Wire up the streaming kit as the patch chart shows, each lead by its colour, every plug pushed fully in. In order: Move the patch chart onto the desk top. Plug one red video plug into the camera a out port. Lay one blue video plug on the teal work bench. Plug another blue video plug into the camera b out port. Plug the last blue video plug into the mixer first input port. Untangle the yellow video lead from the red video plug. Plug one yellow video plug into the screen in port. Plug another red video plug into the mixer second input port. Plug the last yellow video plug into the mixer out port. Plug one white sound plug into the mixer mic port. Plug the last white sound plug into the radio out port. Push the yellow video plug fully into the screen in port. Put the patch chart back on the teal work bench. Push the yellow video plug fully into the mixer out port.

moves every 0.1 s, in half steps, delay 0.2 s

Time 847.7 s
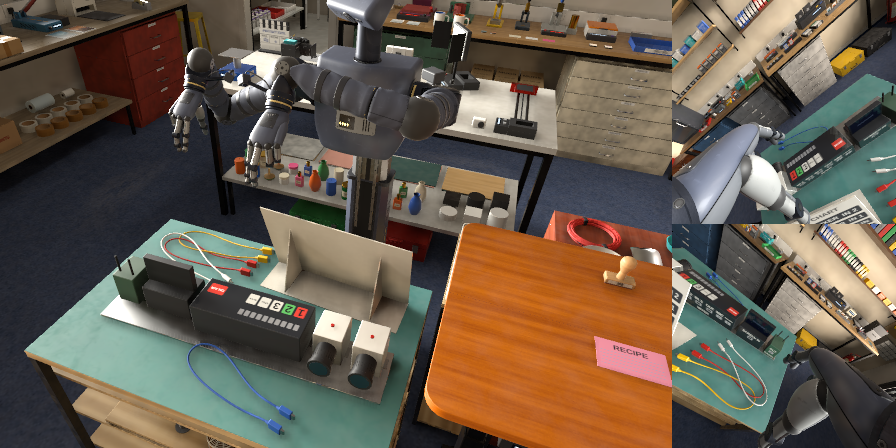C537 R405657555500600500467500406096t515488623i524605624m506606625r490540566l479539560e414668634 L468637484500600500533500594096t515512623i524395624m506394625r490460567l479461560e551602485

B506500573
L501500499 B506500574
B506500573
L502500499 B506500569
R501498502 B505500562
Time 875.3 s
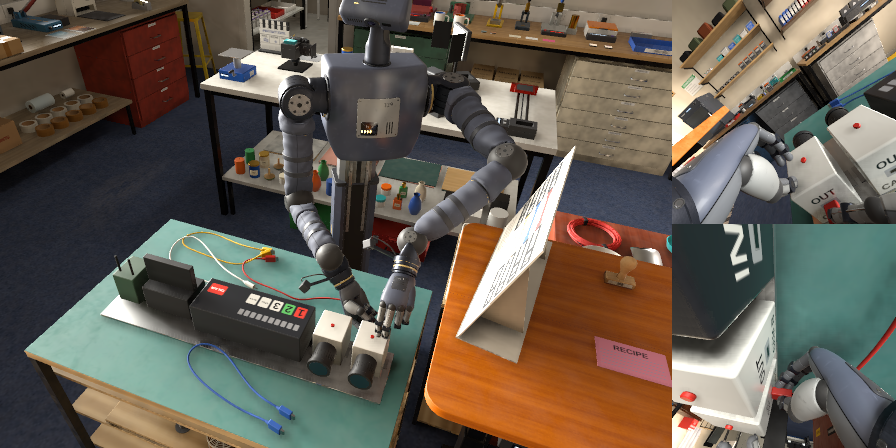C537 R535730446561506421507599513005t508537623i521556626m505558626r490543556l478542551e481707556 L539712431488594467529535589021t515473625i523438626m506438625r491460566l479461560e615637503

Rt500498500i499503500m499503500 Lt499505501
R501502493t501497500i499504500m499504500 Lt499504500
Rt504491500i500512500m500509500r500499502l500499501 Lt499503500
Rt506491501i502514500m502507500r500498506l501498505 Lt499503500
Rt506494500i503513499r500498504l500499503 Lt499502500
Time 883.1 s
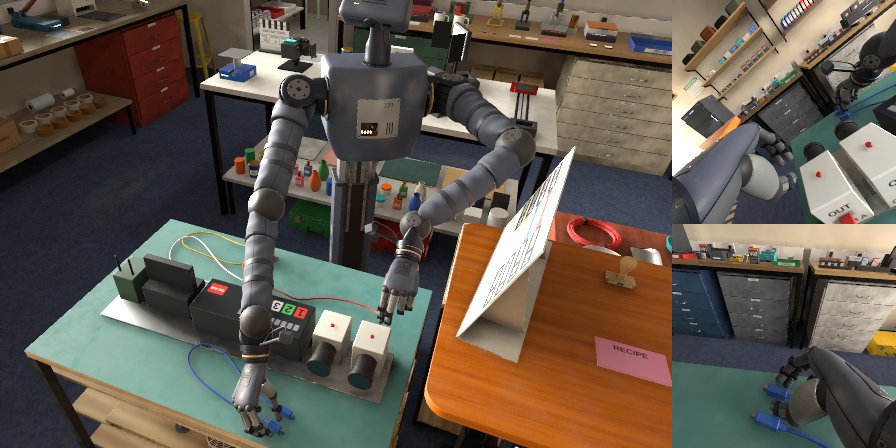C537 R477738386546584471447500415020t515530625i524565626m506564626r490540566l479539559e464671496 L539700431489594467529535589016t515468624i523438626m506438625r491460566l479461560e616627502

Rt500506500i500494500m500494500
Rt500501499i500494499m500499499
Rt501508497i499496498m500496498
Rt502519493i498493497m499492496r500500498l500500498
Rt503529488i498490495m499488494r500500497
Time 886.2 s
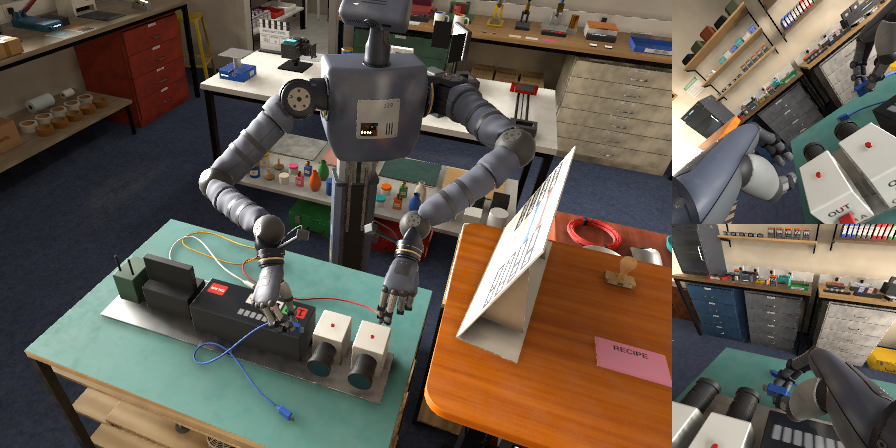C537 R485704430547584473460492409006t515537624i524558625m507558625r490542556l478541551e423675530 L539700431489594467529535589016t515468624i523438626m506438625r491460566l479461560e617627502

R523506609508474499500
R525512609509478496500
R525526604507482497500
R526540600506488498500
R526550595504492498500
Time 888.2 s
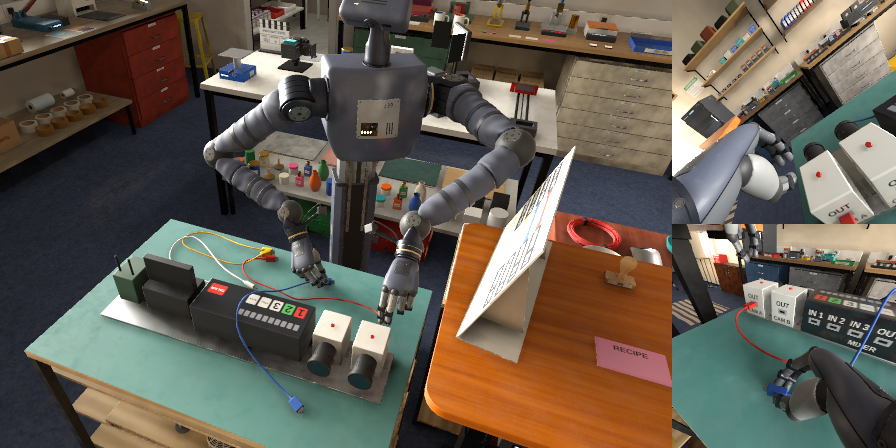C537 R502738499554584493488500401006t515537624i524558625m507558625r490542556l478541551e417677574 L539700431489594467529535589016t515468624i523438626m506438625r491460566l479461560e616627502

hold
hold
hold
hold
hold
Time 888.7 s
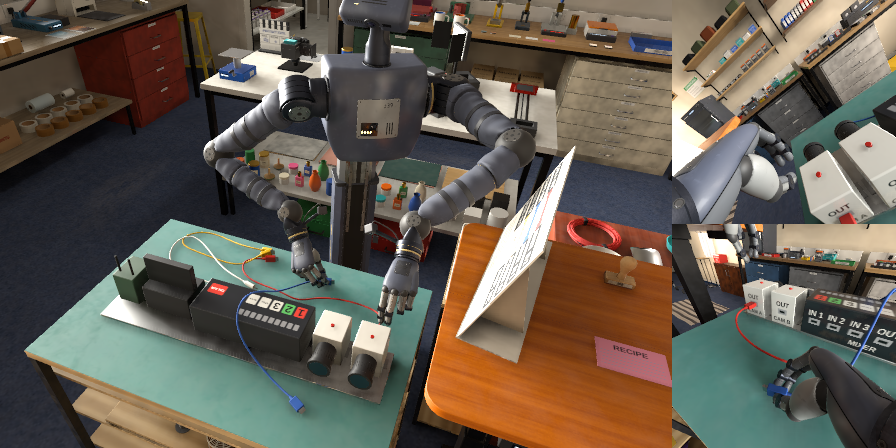C537 R502737499554584493488500401006t515537624i524558625m507558625r490542556l478541551e417677574 L539700431489594467529535589016t515468624i523438626m506438625r491460566l479461560e616627502

Rt503520492i497490496m498489495r500501500
Rt501507498i499497499m499496499
Rt500499500i500501500m500501500r500499500
Rt500498500i501502500m501502500r500499500
Rt500497500i501503500m501503500
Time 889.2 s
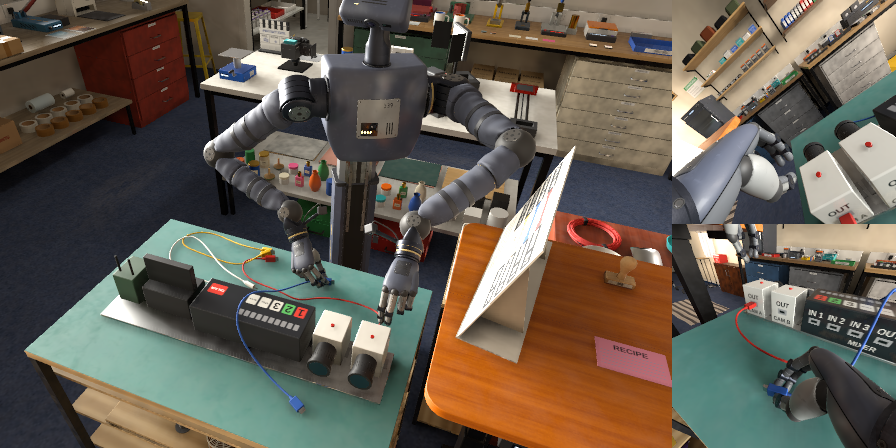C537 R502737499554584493488500401007t515536624i524558625m507558625r490543556l478541551e417677574 L539700431489594467529535589016t515468624i523438626m506438625r491460566l479461560e616627502

Rt500496500i500504500m500504500
Rt500490499i500508500m500510499r500500503l500499501
Ri499507500m499508499r500499504l500498505
Rt500495500m499505500r500499507l500499504
Rm499500500l501499506
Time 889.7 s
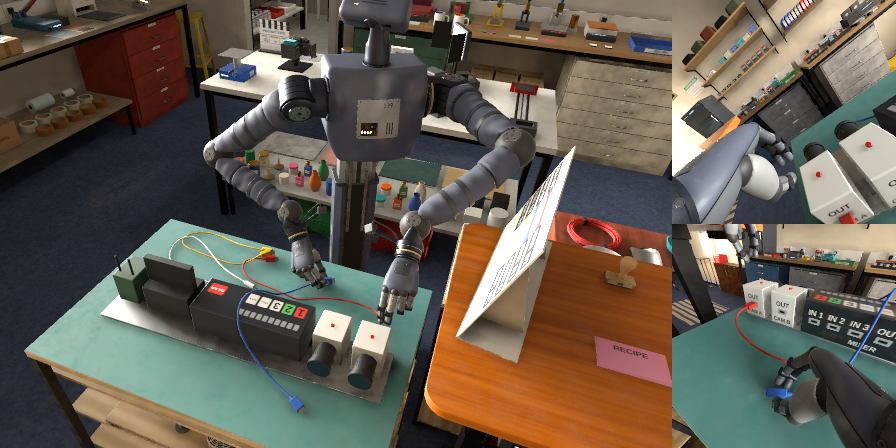C537 R502737499554584493488500401016t515531625i525562625m508563626r490542556l478541551e417677574 L539700431489594467529535589016t515468624i523438626m506438625r491460566l479461560e617627502

Rr500500503
Rr500500502l501499504
Rr500500502l500500502
Rl500500502
Rr500500502
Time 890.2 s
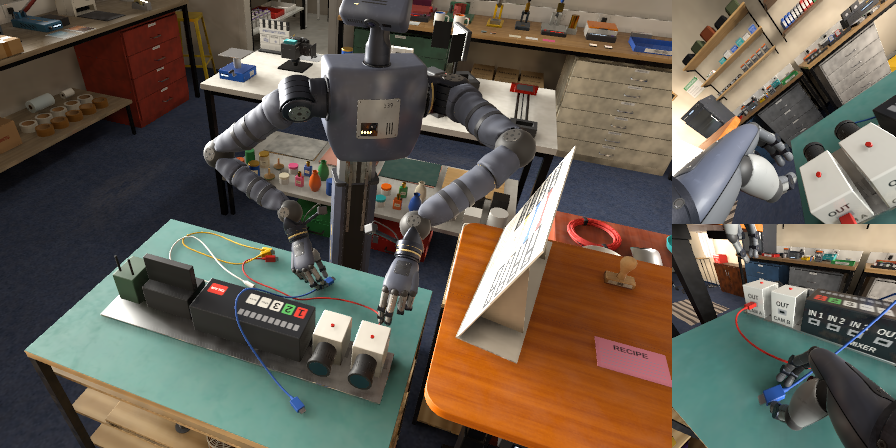C537 R502737499554584493488500401028t515525625i524568625m507568625r490541564l479539558e417677574 L539700431489594467529535589016t515468624i523438626m506438625r491460566l479461560e617627502

hold
R500496500
R500482500m500500501
R500468500
R498464501
R500466500
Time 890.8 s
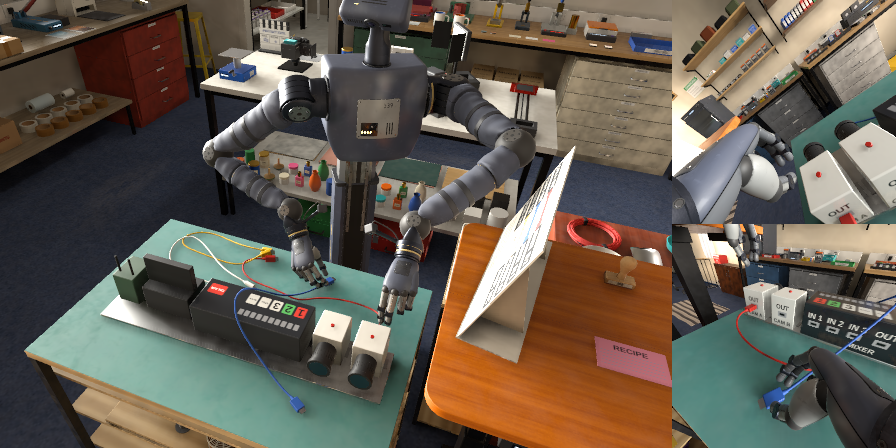C537 R502735499554584493488500401028t515525625i524568625m507569626r490541566l479539560e417677574 L539700431489594467529535589016t515468624i523438626m506438625r491460566l479461560e617627502

R500478500m500500499e490488487
Re494492492
hold
hold
hold
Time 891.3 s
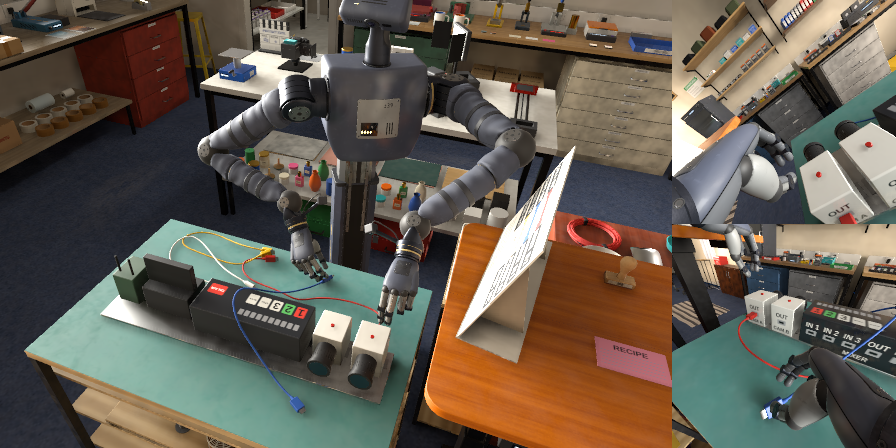C537 R502729499554584493488500401028t515525625i524568625m506568625r490541566l479539560e414673572 L539700431489594467529535589016t515468624i523438626m506438625r491460566l479461560e617627502

hold
hold
hold
R502478499501500502500t500498500i500503500m500502500
R502452499503502503500
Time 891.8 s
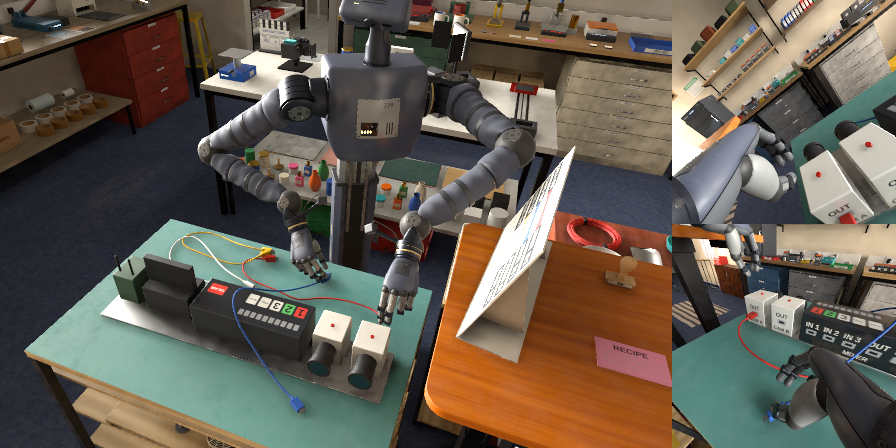C537 R502729499554584493488500401028t515525625i524568625m507568625r490541566l479539560e414673572 L539700431489594467529535589016t515468624i523438626m506438625r491460566l479461560e616627502

R502434488508504503500
R505428474512506502500
R510438446523506497500
R514454419534508493500
R516460401535510496500
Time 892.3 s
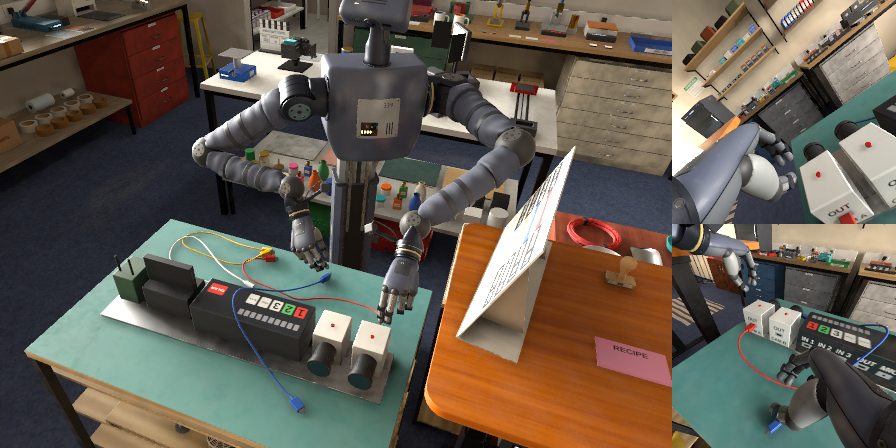C537 R503714495553585498484507402033t515523625i524571625m507570625r490541566l479539560e412671564 L539699431489594467529535589016t515468624i523438626m506438625r491460566l479461560e616627502

R515462394534510503500
R511462394527512513500
R507460396521514524500
R503462402512518530500e575490383
R496464406505522533500
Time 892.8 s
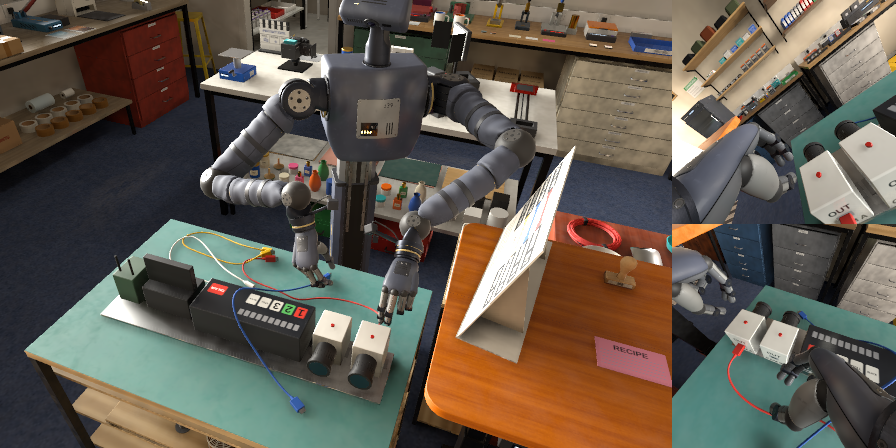C537 R506704468550585517472535410033t515523625i524571625m507570625r490541566l479539560e424678533 L539700431489594467529535589016t515468624i523438626m506438625r491460566l479461560e616627502

R489470414496528532500
R485474422489532532500
R480480426487532531500
R480486424486532529500
R479498422488528524500
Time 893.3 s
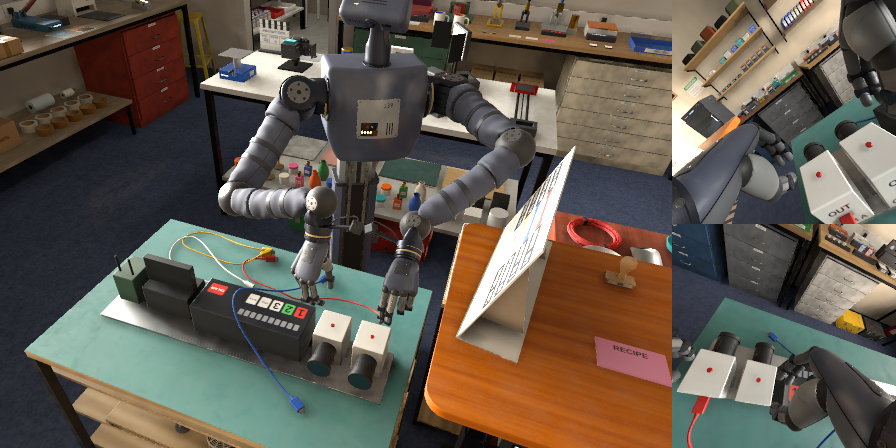C537 R503696443526596508442523421033t515523625i524571625m507570625r490541566l479539560e443673507 L539700431489594467529535589016t515468624i523438626m506438625r491460566l479461560e616627502

R477510418490522519500
R474526416491514515500
R474540416493508509500e528484480
R471552414
R471560413
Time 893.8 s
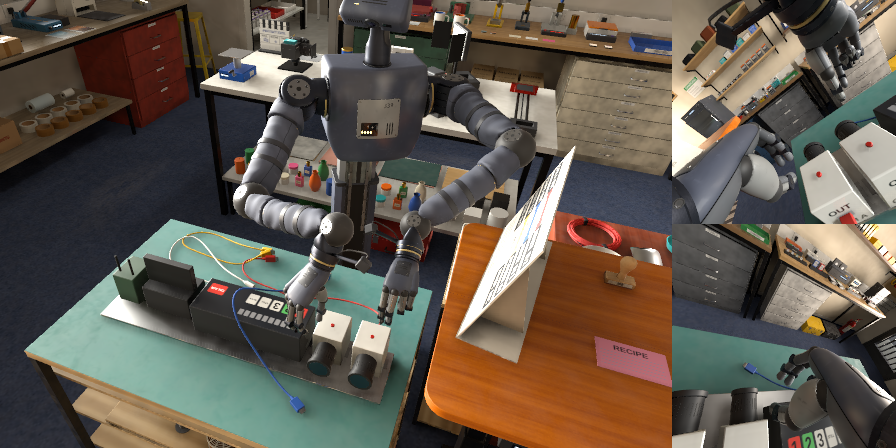C537 R495699420508600497425504434033t515523625i524571625m507570625r490541566l479539560e455668497 L540700431489594467529535589016t515468624i523438626m506438625r491460566l479461560e616627502

R476572426498500501500
R481580443
R489586468
R496588491
R498574501
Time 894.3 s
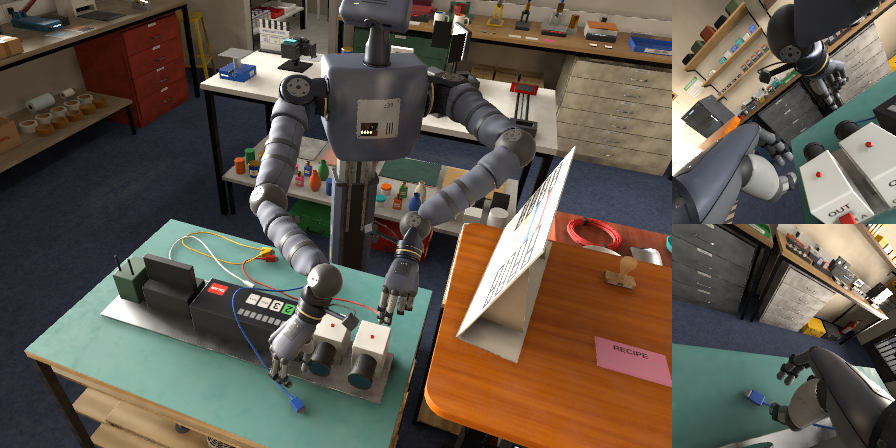C537 R489717401507600497424503435033t515523625i524571625m507570625r490541566l479539560e467664492 L539700431489594467529535589016t515468624i523438626m506438625r491460566l479461560e616627502

R499554503
R498530501
R501512502
hold
hold
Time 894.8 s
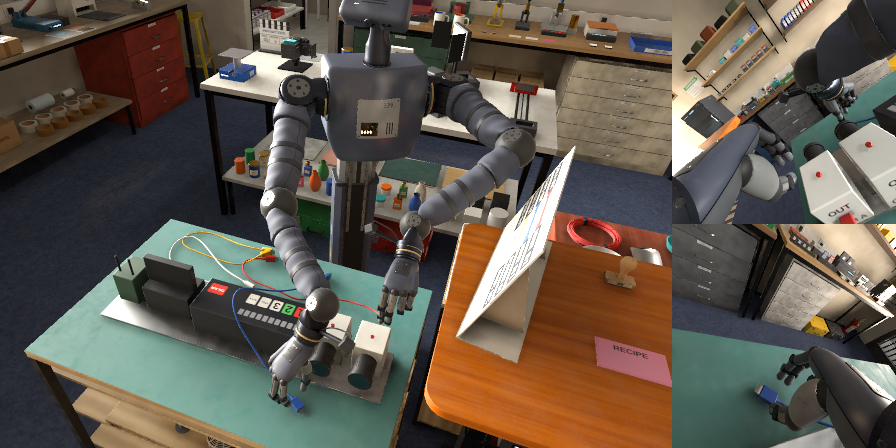C537 R488731400507600496424502435033t515523625i524571625m507570625r490541566l479539560e473668493 L539700431489594467529535589016t515468624i523438626m506438625r491460566l479461560e616627502

R500500500
hold
R502506499
R502522499499502503500
R502532499
R502532499
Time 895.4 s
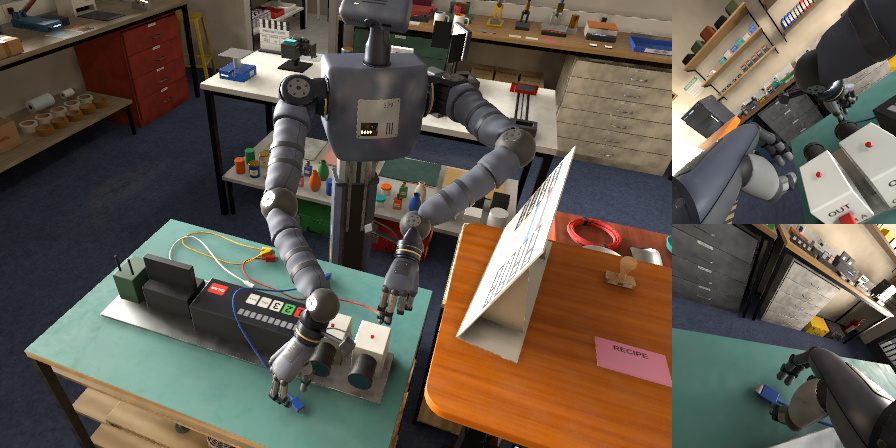C537 R489732401507600496424502435033t515523625i524571625m507570625r490541566l479539560e473668493 L539700431489594467529535589016t515468624i523438626m506438625r491460566l479461560e616627502

R500524500500502500500
R500512500
hold
hold
Rt500505500i500496500m500498501
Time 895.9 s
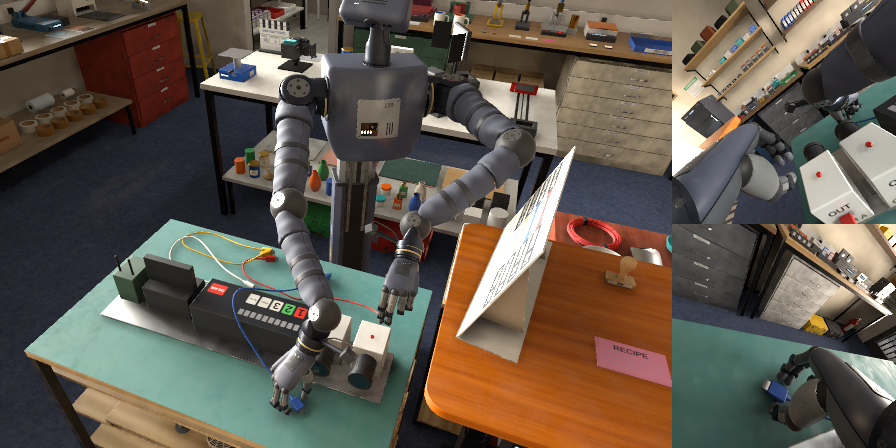C537 R489739400506600495423501436033t515523625i524571625m506570625r490541566l479539560e479668492 L539700431489594467529535589016t515468624i523438626m506438625r491460566l479461560e616627502

Rt500506500i500495500m500496501
Rt500506500i500495500m500496500
Rt500505500i500494500m500494500
Rt500505500i500495500m500494500
Ri500494500
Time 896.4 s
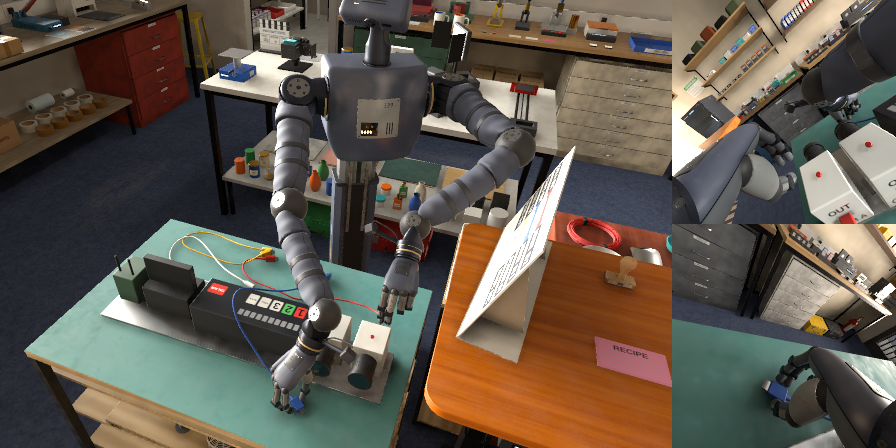C537 R489739400505600495423501436023t515529625i524566626m506567625r490541566l479539560e479668492 L539700431489594467529535589016t515468624i523438626m506438625r491460566l479461560e616627502

Rt500500499i500499500m500495500
Rt501510497i499495498m500496498r500500499l500500499
Rt502521493i498491496m499492496r500500497l500500497
Rt504529489i498487495m499489494l501500497
Rr500500497
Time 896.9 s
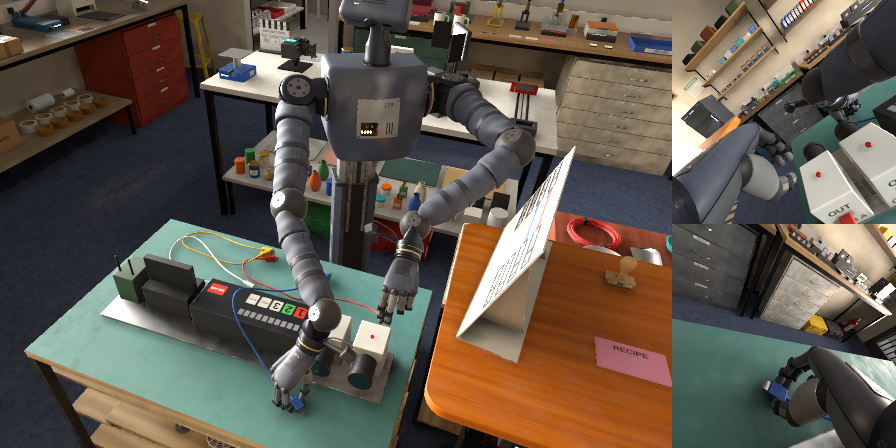C537 R489739400505600495423501436017t515530624i524562625m507562625r490541566l479539559e479668492 L539700431489594467529535589016t515468624i523438626m506438625r491460566l479461560e616627502

Rt503526490i498487496r500500497l501501497
hold
Rr500500497
Rr500500497l500500498
hold
Rr500501497l500500498
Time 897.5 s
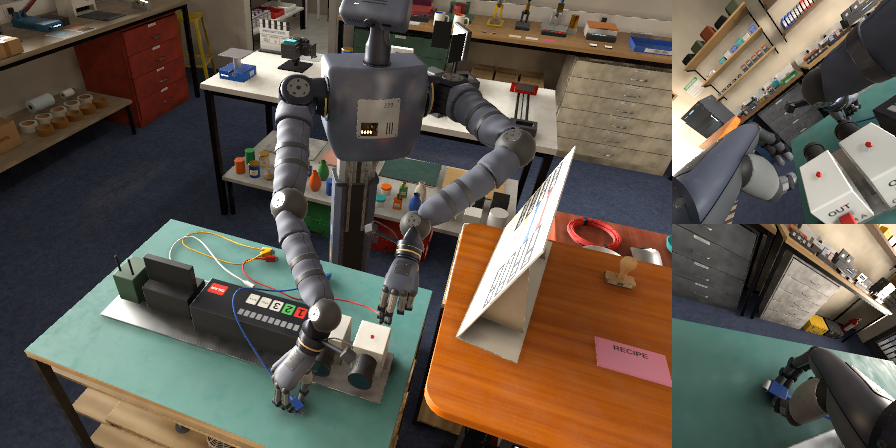C537 R489739400506600495423501436015t515532624i523562625m506562625r490541561l479540555e479668492 L539700431489594467529535589016t515468624i523438626m506438625r491460566l479461560e616627502

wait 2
Rr499501499l500501499
R498498501
R500478500
R500454500i498486495r500501499l500501499
R501426502e455488497
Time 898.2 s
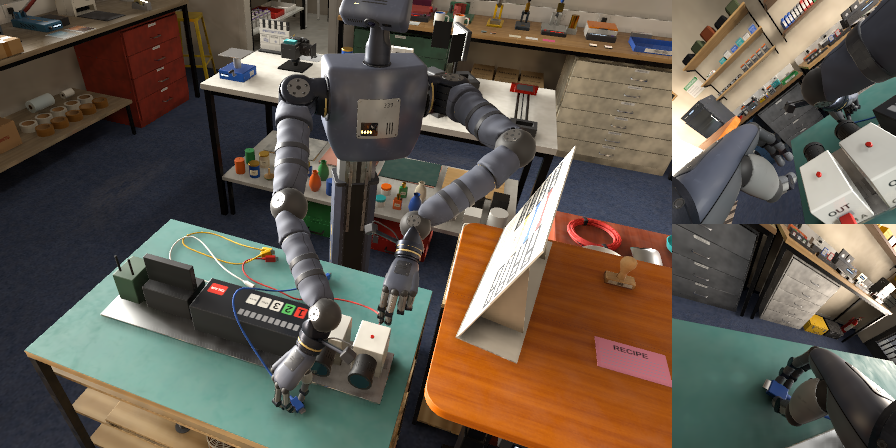C537 R489739400506600495423501436015t515532624i523562625m506562625r490542557l479541552e479668492 L539700431489594467529535589016t515468624i523438626m506438625r491460566l479461560e616627502

R499406503
R500396506501498497500
R502394514502494495500
R504402535505488487500
R504416557510482477500
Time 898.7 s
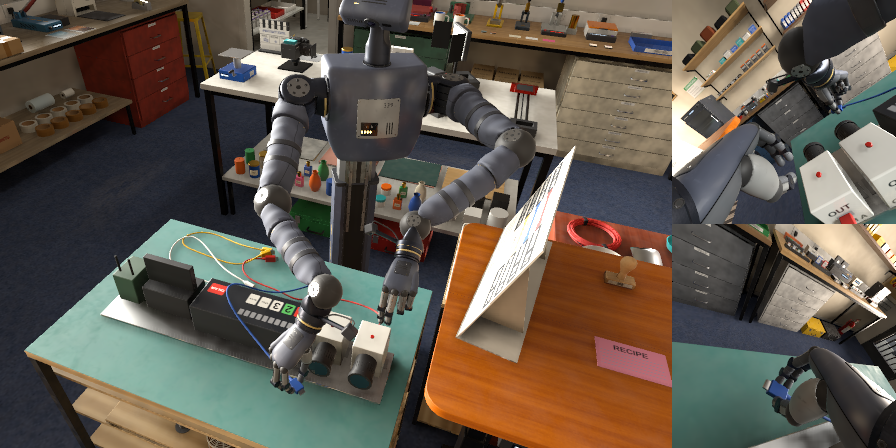C537 R489718401506600495423502436015t514532624i523562625m506562625r490543556l478542551e468665492 L539700431489594467529535589016t515468624i523438626m506438625r491460566l479461560e616627502

R503428576513476469500e415502530
R504436589513472464500e415504539
R506440595515468462500e423506544
R507442597516468461500e434506544
R509442596516468461500e442506543
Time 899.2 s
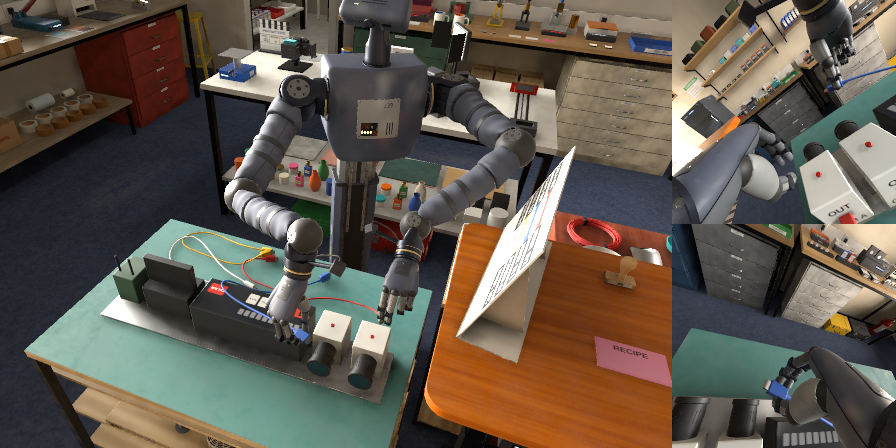C537 R491696418528596506439522424015t514532624i523562625m506562625r490543556l478542551e447665499 L539700431489594467529535589016t515468624i523438626m506438625r491460566l479461560e617627502

R509444596516468461500e450506542
R509444596516468461500e456506540
R509442596516468459500
R511442595516468459500
R513444594516468461500
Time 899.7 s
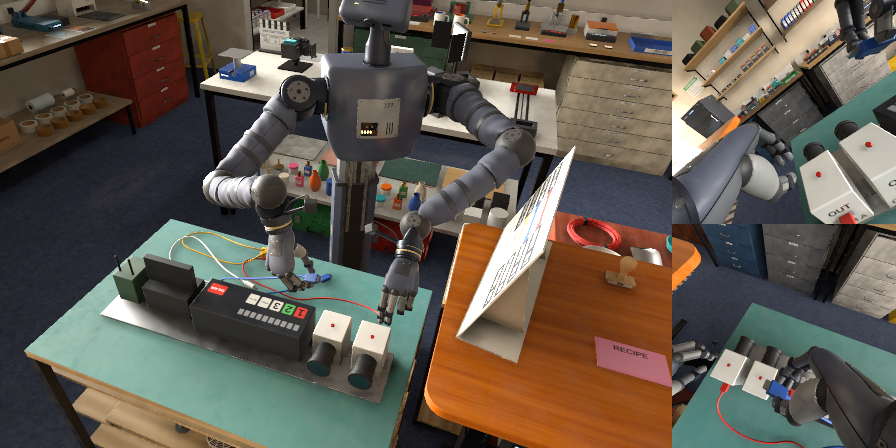C537 R495680446555578530476549416015t514532624i523562625m506562625r490543556l478542551e432667511 L539700431489594467529535589016t515468624i523438626m506438625r491460566l479461560e617627502

R513444594516468461500
R511444595516468459500e478508537
R511444595516468459500e474500537
R513444594516468461500e483508533
R512448588515470463500
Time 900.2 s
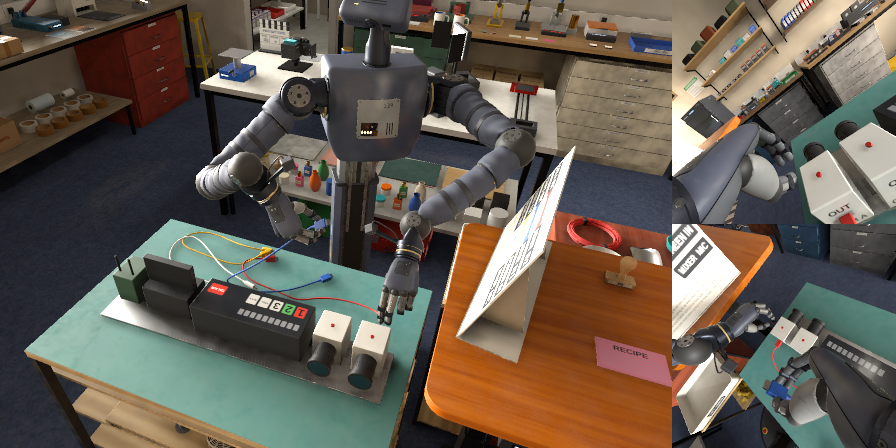C537 R498663473566550557521560423015t514532624i523562625m506562625r490543556l478542551e425669521 L540700431489594467529535589016t515468624i523438626m506438625r491460566l479461560e617627502

R513452579514472466500
R512462562510478472500
R507474545507486480500
R504484524505492487500
hold
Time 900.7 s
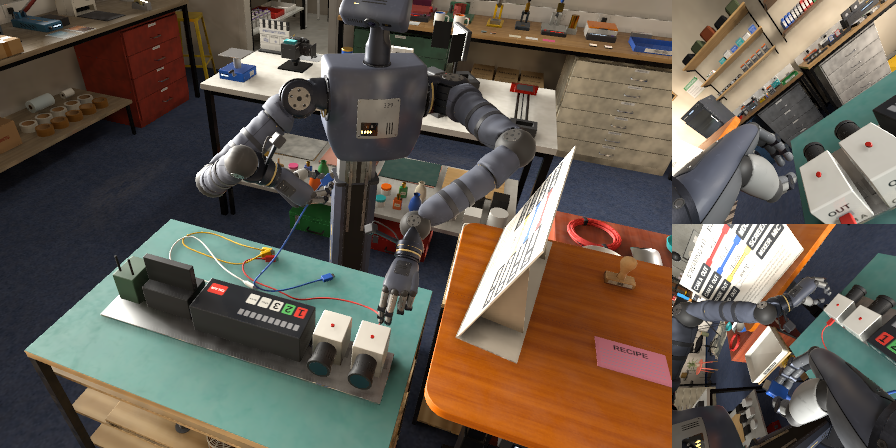C537 R501649496559523577557555440015t514532624i523562625m506562625r490543556l478542551e423673528 L539700431489594467529535589016t515468624i523438626m506438625r491460566l479461560e616627502

hold
hold
hold
hold
hold
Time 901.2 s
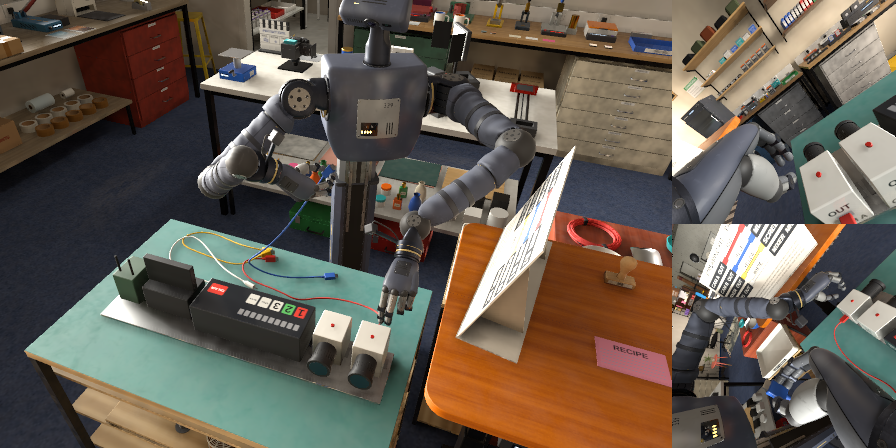C537 R502647499558518580562553443015t514532624i523562625m506562625r490543556l478542551e424675529 L539700431489594467529535589016t515468624i523438626m506438625r491460566l479461560e616627502

hold
hold
hold
hold
hold
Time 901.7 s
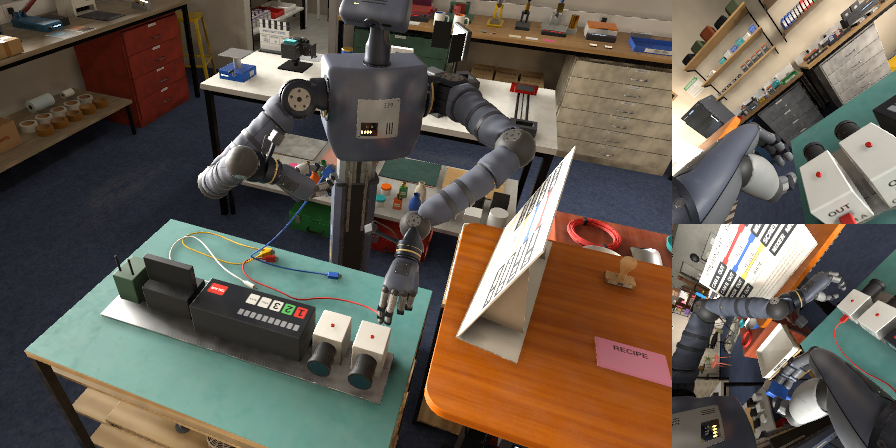C537 R502647499558518580562553443015t514532624i523562625m506562625r490543556l478542551e424675529 L539700431489594467529535589016t515468624i523438626m506438625r491460566l479461560e616627502

hold
hold
hold
hold
hold
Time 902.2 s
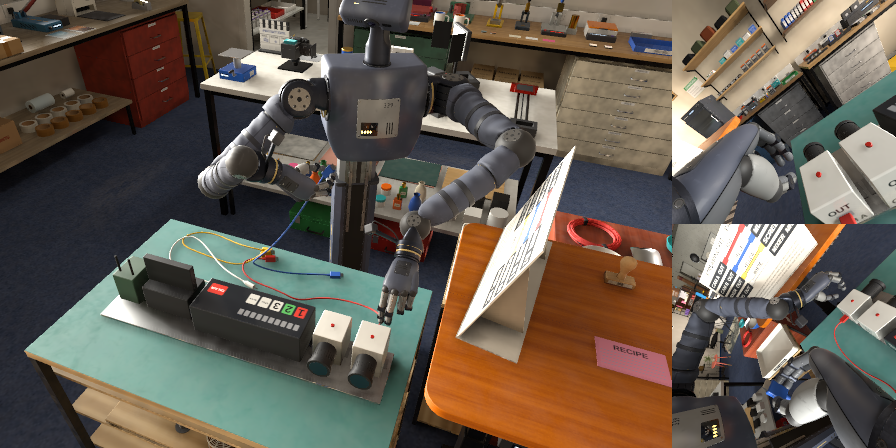C537 R502647499558518580562553443015t514532624i523562625m506562625r490543556l478542551e424675529 L539700431489594467529535589016t515468624i523438626m506438625r491460566l479461560e616627502

hold
hold
R511520495495502504500
R521542489489506511500
R532564483485512515500
R541578479481514516500
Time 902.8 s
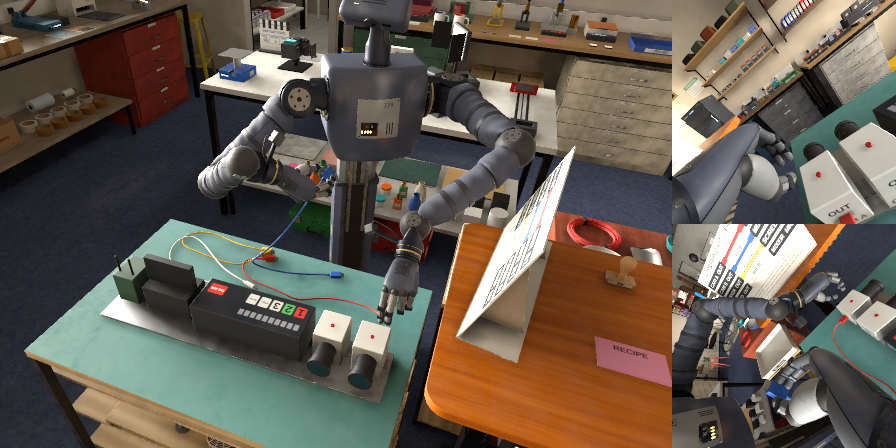C537 R503649499558519579561553442015t514532624i523562625m506562625r490543556l478542551e424675529 L539700431489594467529535589016t515468624i523438626m506438625r491460566l479461560e616627502

R547588477477516518500e518526512
R548594474476516521500
R550598473476518521500
R550598473474518521500
R548596476475518523500
